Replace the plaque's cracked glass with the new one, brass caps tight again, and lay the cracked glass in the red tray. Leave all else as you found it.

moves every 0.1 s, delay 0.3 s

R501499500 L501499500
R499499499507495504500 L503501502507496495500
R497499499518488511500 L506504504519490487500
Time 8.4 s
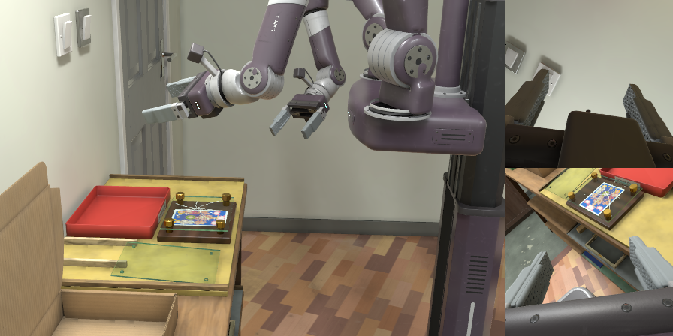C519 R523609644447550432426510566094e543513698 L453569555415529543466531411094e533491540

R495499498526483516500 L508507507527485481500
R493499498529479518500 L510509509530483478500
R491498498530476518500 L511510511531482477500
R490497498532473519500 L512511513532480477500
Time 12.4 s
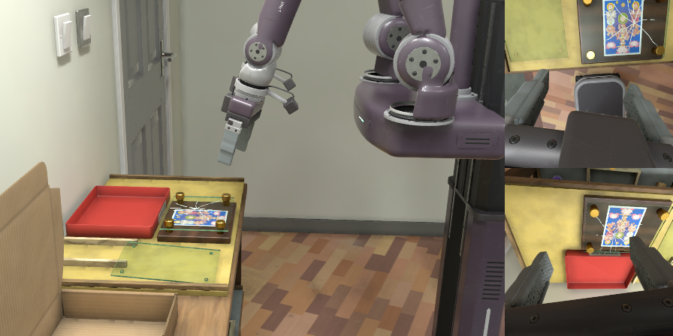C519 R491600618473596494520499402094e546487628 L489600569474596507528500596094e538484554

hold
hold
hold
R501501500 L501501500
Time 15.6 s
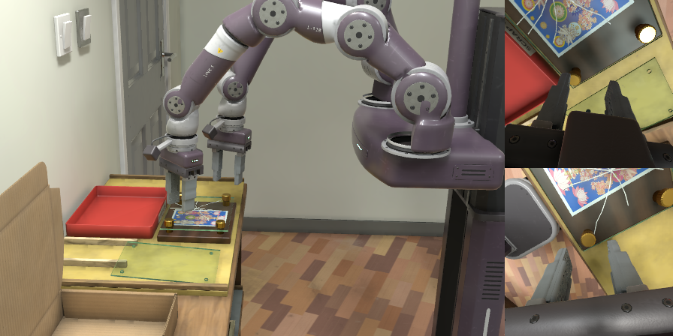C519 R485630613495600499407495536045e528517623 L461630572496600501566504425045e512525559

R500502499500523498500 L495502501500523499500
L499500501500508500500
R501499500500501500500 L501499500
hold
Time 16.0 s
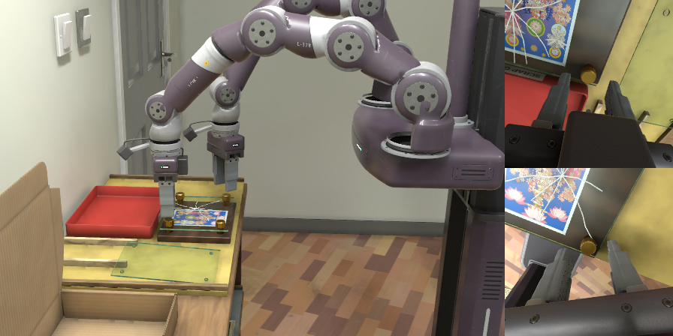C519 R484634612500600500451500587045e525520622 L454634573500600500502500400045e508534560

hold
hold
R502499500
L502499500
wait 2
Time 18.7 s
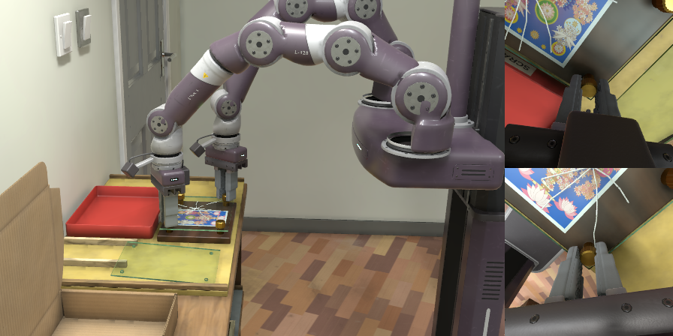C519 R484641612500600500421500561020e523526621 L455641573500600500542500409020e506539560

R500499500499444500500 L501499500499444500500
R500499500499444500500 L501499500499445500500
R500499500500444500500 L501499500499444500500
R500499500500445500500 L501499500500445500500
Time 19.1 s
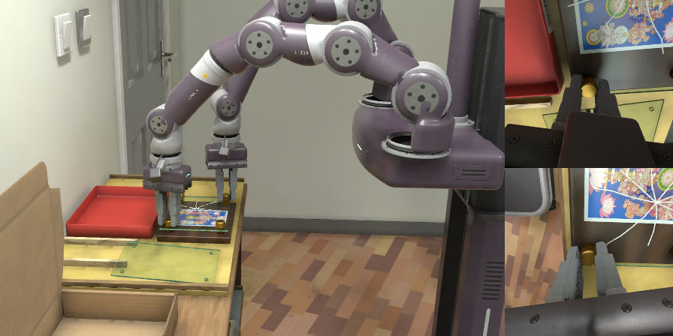C519 R484641612500600500403500474020e522526621 L455641573500600500598500479020e506539560

R500499500500445500500 L501499500500445501500
R500499499499445500500 L501499500499445501500
R500499499499445500500 L501499500499445500500
R500499499499444500500 L501499500500444500500
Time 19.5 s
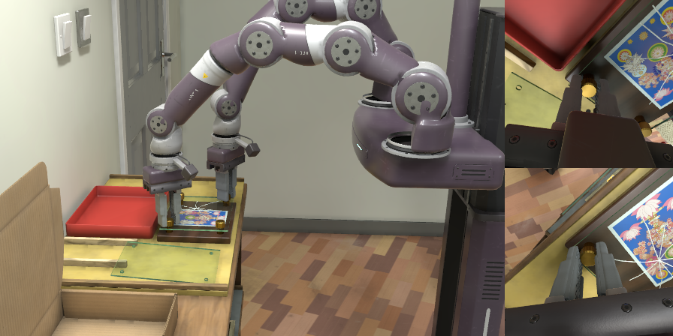C519 R484641612500600500455500411020e522525621 L455641573500600500582500558020e506539560

R500499499499445500500 L501499500500445501500
R500499499499445500500 L501499500499445501500
R500499499499444500500 L501499500499444500500
R500499499499444500500 L501499500500445500500
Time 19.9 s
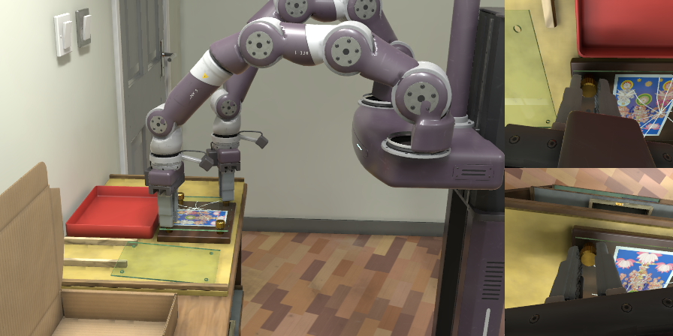C519 R484641612500600500534500406020e522525621 L454641573500600500513500599020e506539560

R501499499499445500500 L501499500500445500500
R501499499499444500500 L501499500499444500500
R501499499499444500500 L501499500499444500500
R501499499499445500500 L502499500499445501500
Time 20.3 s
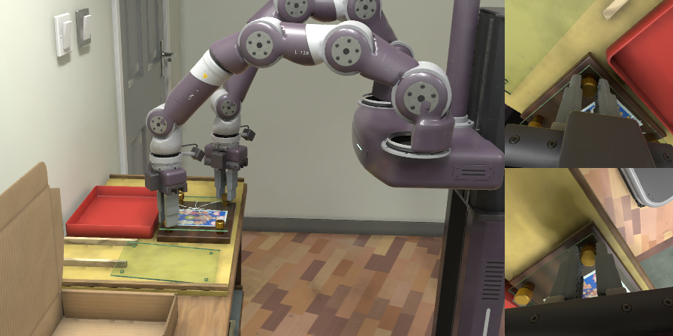C519 R484641612500600500593500462020e522525621 L454641573500600500436500577020e506539560

R501499499500445500500 L502499500499445501500
R501499499500445500500 L502499500500445500500
R501499499500444500500e502503501 L502499500500444500500e499501499
R501499499499444499500 L502499500500444500500
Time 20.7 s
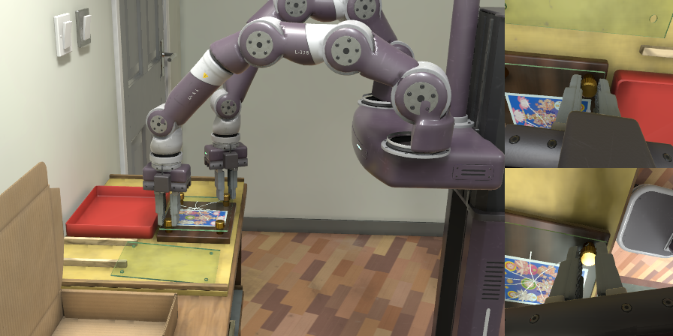C519 R484641612500600500591500542020e522525621 L454641573500600500400500505020e507539560

R501499499499445499500 L502499500499445500500
R501499500500457500500 L501499500499457500500
R501499500500479501500 L501499501500479501500
hold
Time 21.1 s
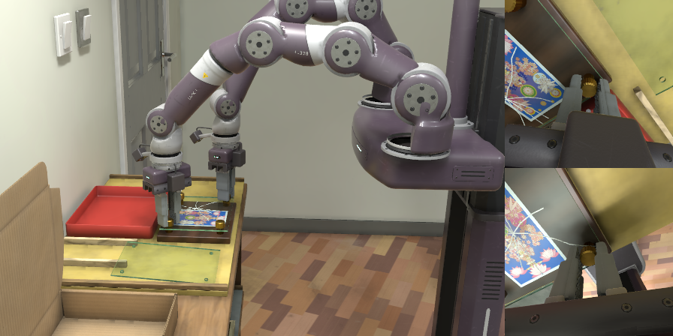C519 R484641612501600500529500596020e523526621 L454641573500600500429500429020e506539560

hold
R501499500500500500511 L501499500500500500511
hold
hold
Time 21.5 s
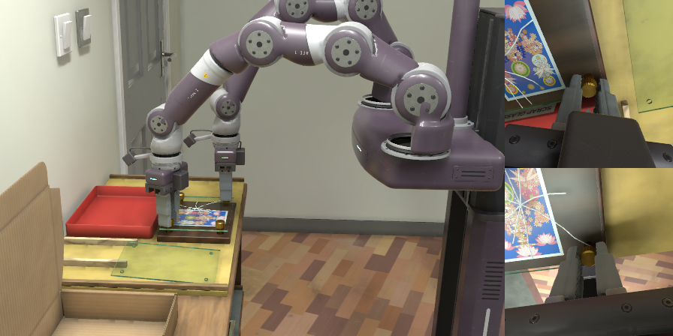C519 R484641612500600500501500600020e523526621 L454641573500600500453500412020e507539560

hold
R501499500500504500500 L501499500500504500500
R501499500500523500500 L501499500500524500500
R501499500500544500500 L501499500500544500500
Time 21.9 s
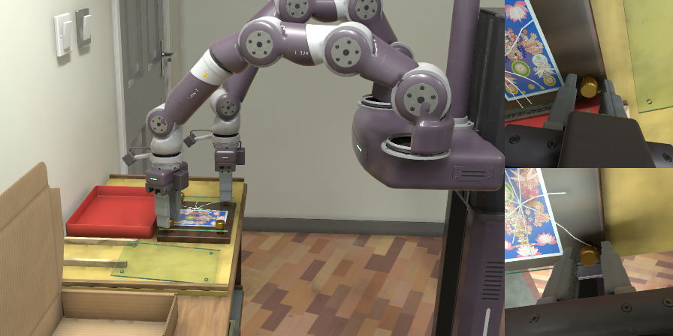C519 R484641612500600500501500600031e523526621 L455641573500600500453500412031e506539560

R501499500500554500500 L501498500500553500500
R501499500500556500500 L501498500500555500500
R501499500501556500500 L501499500501556500500
R501499500501556500500 L501500500501556500500
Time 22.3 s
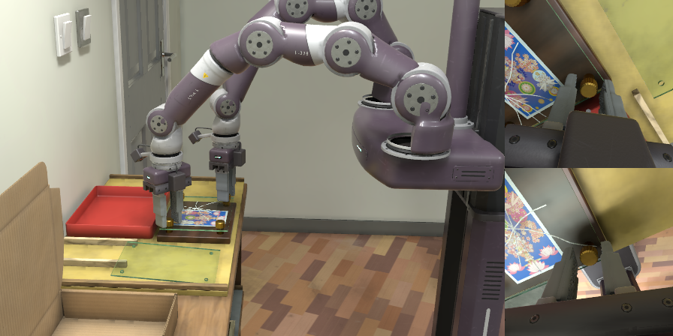C519 R484641612500600500543500590031e523526621 L455641573500600500420500440031e507539560

R501499500501555501500 L501499500500556500500
R501499500501555501500 L501499500500556500500
R501500500500556500500 L501499500500556499500
R501500500500556500500 L501499500500556499500
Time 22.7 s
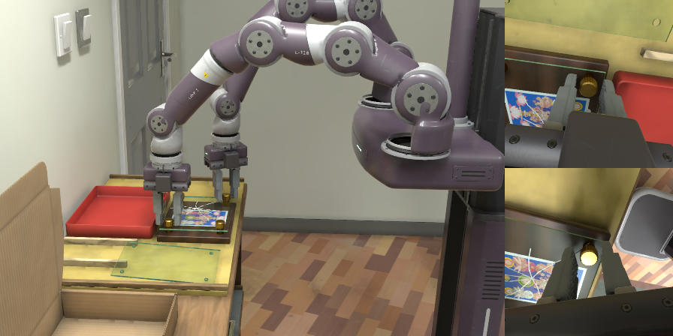C519 R484641612500600500596500529031e523526621 L454641573500600500402500518031e507539560

R501499500500556500500 L501499500500556500500
R501499500500556500500 L501499500501556500500
R501499500500556500500 L502499500501555500500
R501499500501555500500 L501499499500555500500
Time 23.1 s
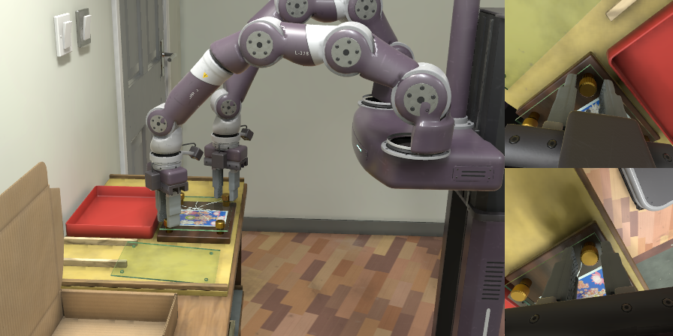C519 R484641612500600500586500449031e523526621 L454640574500600500448500585031e507539560

R501499500501555500500 L501499500500556500500
R501499500500556500500 L501499500500556499500
R501499500500556500500 L501499500500556500500
R501499500500556500500 L501499500500556500500
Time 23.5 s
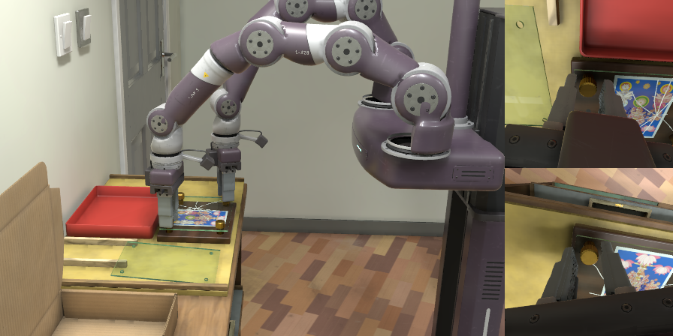C519 R484641612500600500521501402031e523525621 L454640573500600500527500596031e507539560

R501499500500556500500 L501499500500556500500
R501499500501556501500 L501499500500556500500
R501500500501555501500 L501499500500555500500
R501499499500556500500 L501499500501556500500
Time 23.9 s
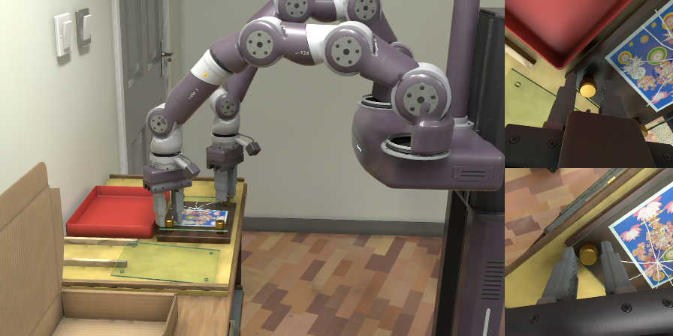C519 R484641612500600500450500413031e522525621 L455640574500600500585500553031e507539560

R501499500500556500500 L501499500501556499500
R501499500500552500500 L501499500500551500500
R501499500500533500500 L501499500500533500500
R501499500
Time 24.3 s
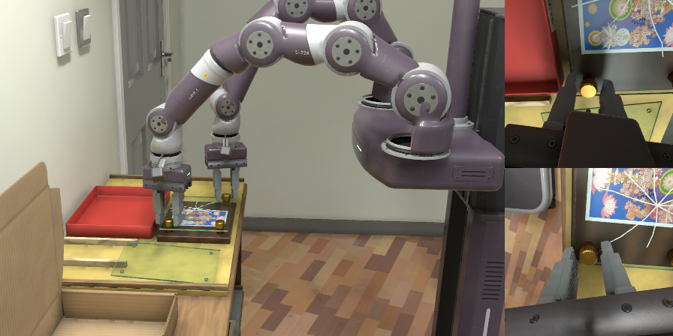C519 R484641612500600500401500489031e522526621 L455640574500600500593500463031e507539560

hold
R501499500500500501469 L501499499500500500469
hold
L501499500
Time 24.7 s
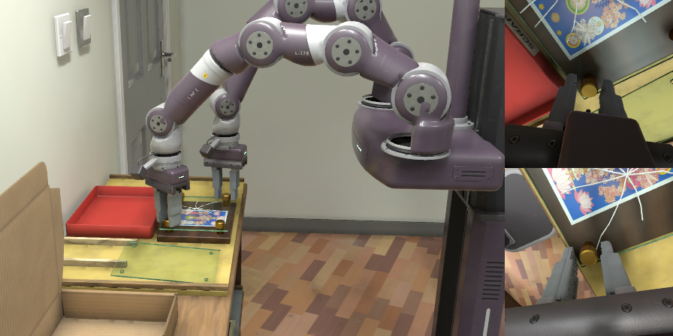C519 R484641612501600500404501528031e522525621 L454640574500600500572500430031e507539560

hold
R501499500500496500500 L501499500500496501500
R501499500500477500500 L501499500500477501500
R501499500500456500500 L501499500500456501500
R501499500500446500500 L501499500500446500500
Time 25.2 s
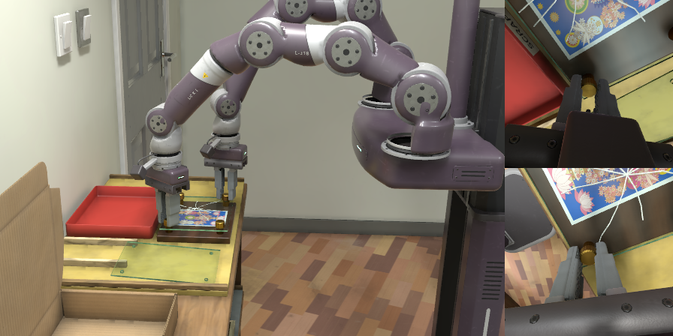C519 R484641612500600500404500528020e522525621 L454640573501600500572500430019e507539560

R501499500500444500500 L501499500500444500500
R501499500500445500500 L501499500499444500500
R501499500500445500500 L501499500499445500500
R501499500500444500500 L502499500499445501500
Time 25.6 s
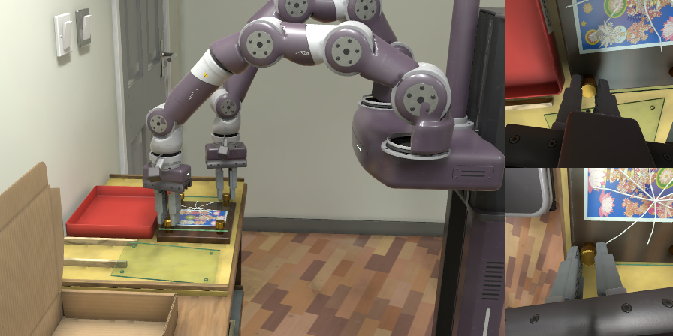C519 R484641612500600500403500475020e522525621 L454640573500600500597500477019e507539560

R501499500499444499500 L502499500500444501500
R501499500499445499500 L502499500500444500500
R501499500500444500500 L501499500500444500500
R501499500500444500500 L501499500499445500500
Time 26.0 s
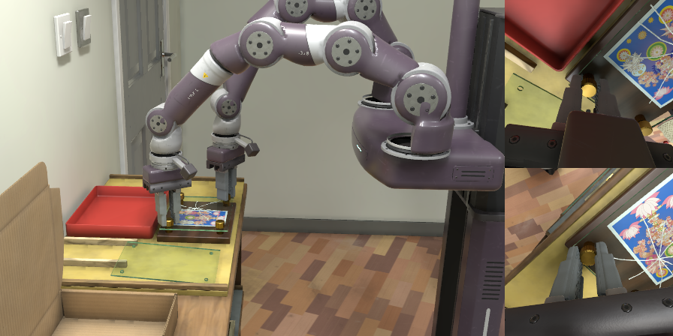C519 R484641612500600500453500411020e523525621 L454640573500600500582500557019e507539560

R501499500499444500500 L501499500499444500500
R501499500499445500500 L501499500499445500500
R501499500499444500500 L501499500499444501500
R501499500499444500500 L501499501499444501500
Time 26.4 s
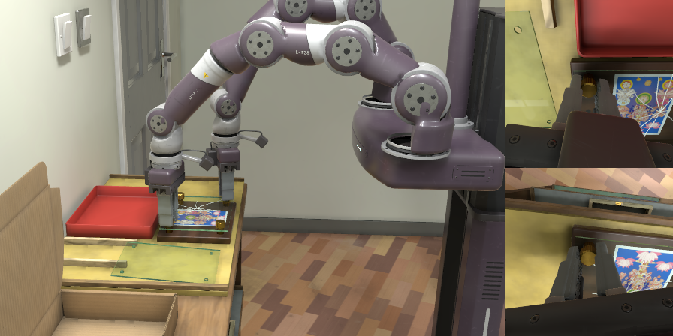C519 R484641612500600500524500403020e522525621 L454640573500600500524500597019e507539560

R501499500499445500500 L501499501500444500500
R501499500500444500500 L501499501500444500500
R501499499500444499500 L501499501500445500500
R501499499500444499500 L501499501499445500500
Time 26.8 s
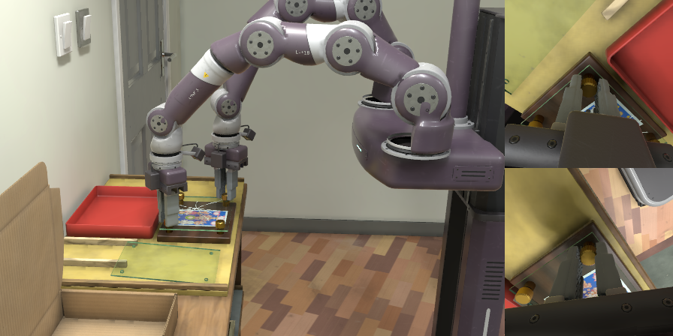C519 R484641612500600500588500452020e522525621 L454640573500600500445500583019e507539560

R501499500499444500500 L501499501499444500500
R501499500499445500500 L501499501500444501500
R501499500499444500500e502504501 L501499501500444501500e500499500
R500499500499445500500 L501499500499445501500
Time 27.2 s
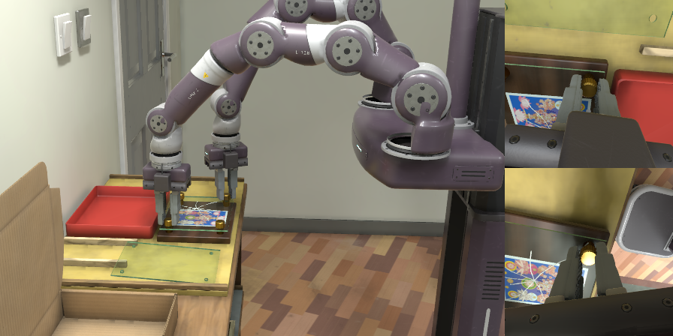C519 R484640612500600500590500543020e522525621 L454640573500600500400500505019e507539560

R500499500499448500500 L501499500499448501500
R500499500500468500500 L501499500500468501500
R500499500500488500500 L501499500500488500500
hold
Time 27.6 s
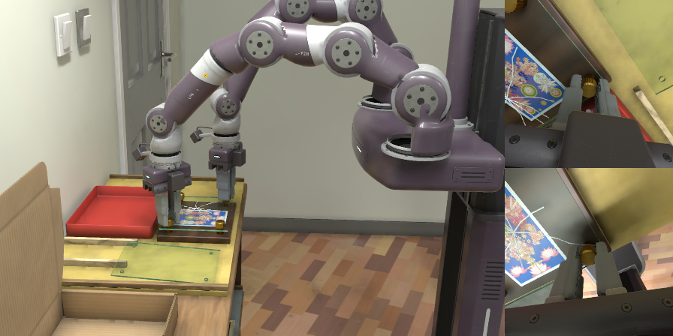C519 R484640612500600500530500595020e523526621 L455640573500600500429500429019e507539560

hold
R501499499500501500511 L501499500500501500511
hold
hold
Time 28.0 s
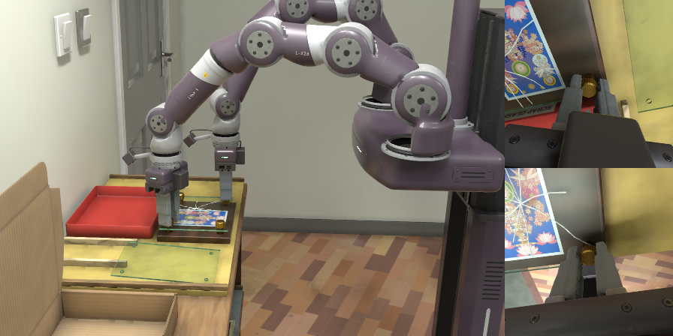C519 R484640612500600500501500600020e523526621 L455640573500600500453500412019e507539560

hold
R501500501500504500500 L501499500500504500500
R501499501500523501500 L501499500500523500500
R501499500500544501500 L501499500500543500500
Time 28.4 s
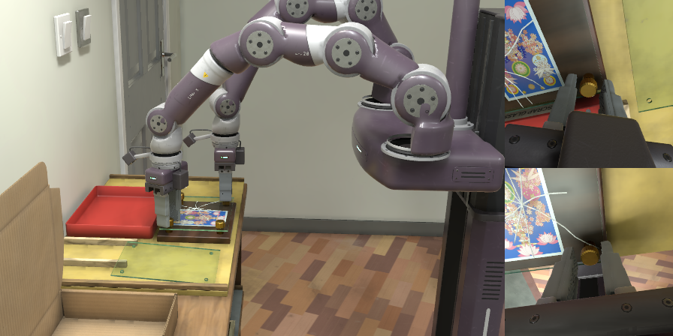C519 R484640612501600500501500600031e523526621 L454640573500600500452500412030e507539560

R501499500500554500500 L501499500500553500500
R501499500500555500500 L501499500501556500500
R501499500501556500500 L501499500501557500500
R501499500501556500500 L501499500500556500500
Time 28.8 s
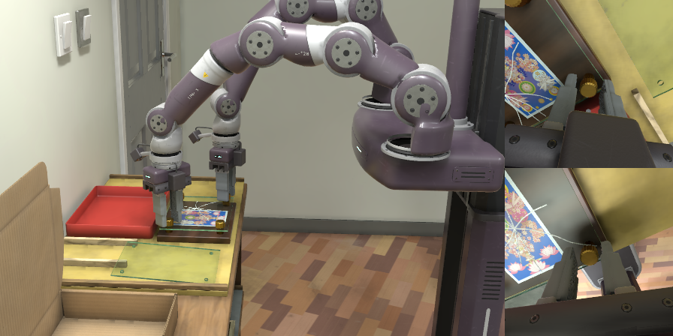C519 R484640612500600500543500590031e523525621 L454640573500600500420500440030e507539560

R501499499501556500500 L501499500500555500500
R501500500500555500500 L501499500500555500500
R501500500500555500500 L501499500501556500500
R501499500500556500500 L501499500501556499500
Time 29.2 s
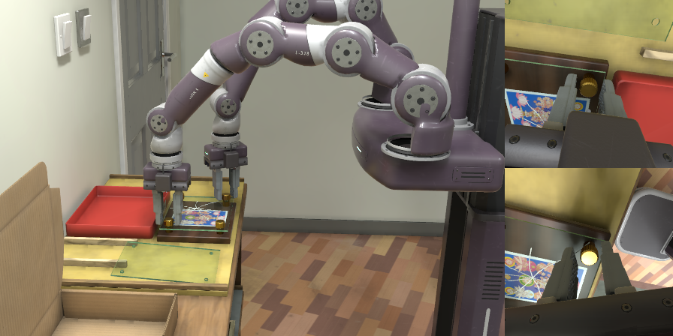C519 R484640612500600500596500529031e523525621 L454640574500600500402500519030e507539560

R501499500501556500500 L501499500500556499500
R501499500501556500500 L501499500500555500500
R501499500500556500500 L501499500500556500500
R501499500500555500500 L501499500500556500500
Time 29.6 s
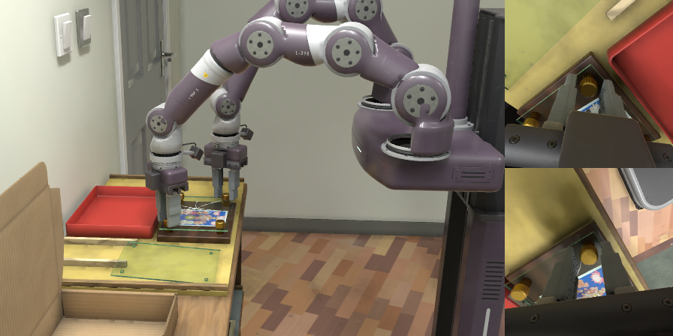C519 R484640612500600500586500449031e523525621 L454640574500600500448500585030e507539560

R501499500501555500500 L501499500500556500500
R501499500501555500500 L501499500501555500500
R501499500500556501500 L501499500501555499500
R501499500500556501500 L501499500500555500500
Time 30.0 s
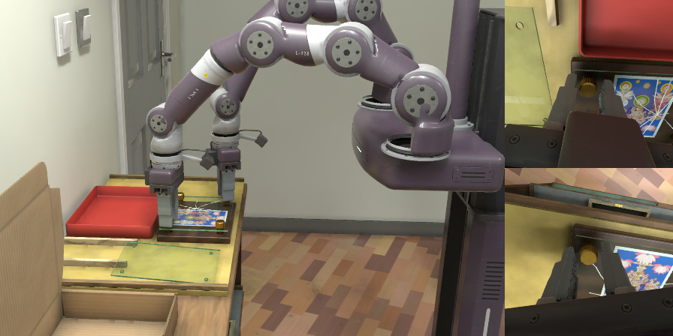C519 R484640612500600500530500405031e523525621 L454640574500600500518500598030e507539560

R501499500500555500500 L501499500500556500500
R501499500500555500500 L502499500500555500500
R501500500501556500500 L501499500500555500500
R501499500501556500500 L501499500500556500500
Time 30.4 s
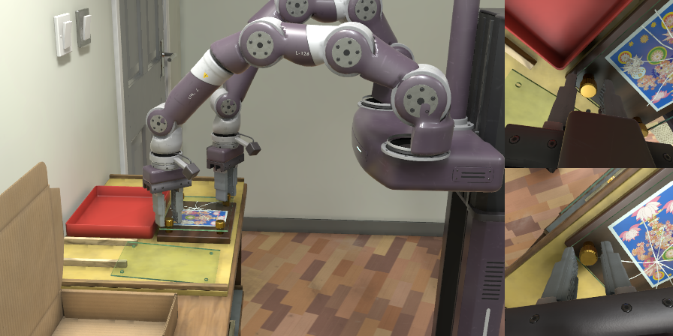C519 R484640612500600500441500419031e523525621 L454640574500600500590500544030e507539560

R501499500500555501500 L501499499501556500500
R501499500500552501500 L501499499501552500500
R501499500500533500500 L501499500500533500500
R501499500500512500500
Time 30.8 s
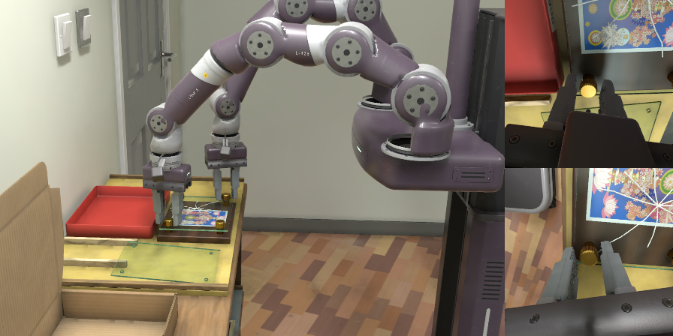C519 R484640612500600500401500489031e523525621 L454640574500600500593500464030e507539560

hold
R501499500500499500469 L501499500500500500469
hold
hold
